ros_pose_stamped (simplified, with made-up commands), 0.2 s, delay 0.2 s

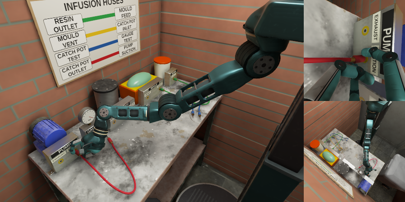R 566 462 51, 52 49 -70, 85 -37 38, 39, tips 0 30 106, 23 13 151, -23 13 152. Base. Camera -16 649 705, 53 -63 -57, -77 -64 0
pose: {position: {x: 0.5662, y: 0.4617, z: 0.0510}, orientation: {x: -0.730, y: -0.562, z: -0.387, w: 0.036}}
gripper: {position: 0.0389}
thumb: {thumb_x: 0.0000, thumb_y: 0.0299, thumb_z: 0.1065}
index: {index_x: 0.0229, index_y: 0.0132, index_z: 0.1511}
middle: {middle_x: -0.0233, middle_y: 0.0135, middle_z: 0.1519}
base: {forward: 0.0000, left: 0.0000, turn_left: 0.000}

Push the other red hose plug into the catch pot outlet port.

pose: {position: {x: 0.5643, y: 0.4596, z: 0.0562}, orientation: {x: -0.729, y: -0.563, z: -0.388, w: 0.036}}
gripper: {position: 0.0369}
thumb: {thumb_x: 0.0000, thumb_y: 0.0297, thumb_z: 0.1059}
index: {index_x: 0.0224, index_y: 0.0132, index_z: 0.1513}
middle: {middle_x: -0.0217, middle_y: 0.0127, middle_z: 0.1522}
base: {forward: 0.0002, left: 0.0000, turn_left: 0.000}
